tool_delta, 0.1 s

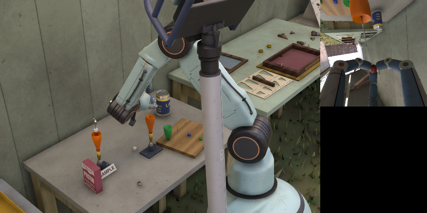R -62 844 1482, 34 26 90, -68 -60 43, 12, tips 0 -15 132, 13 7 133, -12 6 132. Base. Camera 1119, -1 52 85, 100 2 0

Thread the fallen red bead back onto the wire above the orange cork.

R501493502485495489488t500503498i496496497m503498498 B500500500
